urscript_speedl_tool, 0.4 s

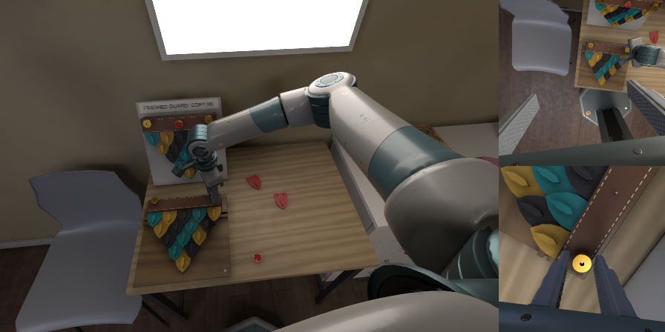R -126 697 449, 1 100 0, -48 0 88, 36. L -361 79 376, 0 100 0, 93 0 37, 128. Base. Head -21 50. Camera 769, 0 77 64, 100 0 0

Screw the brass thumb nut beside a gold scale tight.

speedl(in_tool([0.000, 0.000, 0.000, 0.00, 0.00, -0.22]), a=5) # right
rq_move(174) # right
speedl(in_tool([0.000, 0.000, 0.000, 0.00, 0.00, 0.00]), a=5) # left
rq_move(0) # left
set_base([0.000, 0.000, 0.000])
set_head([0.00, 0.00])
